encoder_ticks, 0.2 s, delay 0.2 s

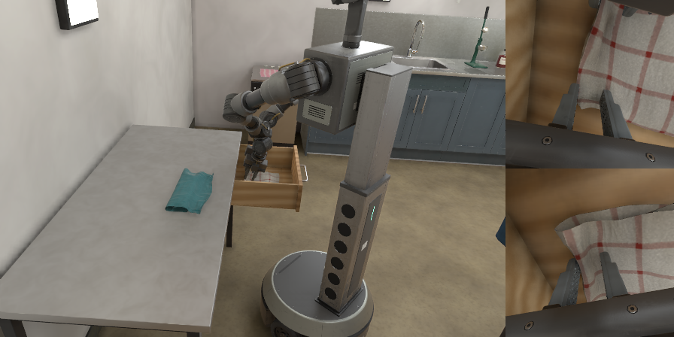R joints 61 3 -120 57 -31 -6 16, 521 -25 676, 12 27 -95, -74 -62 -27, 28. L joints 62 -1 -124 76 -51 -37 117, 449 58 688, 30 6 -95, -74 -61 -27, 28. Torso joints 816. Base. Camera -620 1289 1631, 57 -67 -48, -74 -67 5
2744,2079,677,2692,1691,1980,2224,28,2754,2042,633,2913,1469,1624,3376,28,816,0,0,2048

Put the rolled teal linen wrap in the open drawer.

2833,2144,714,2893,1582,1929,2317,28,2818,2060,704,3060,1338,1635,3494,28,815,0,0,2048
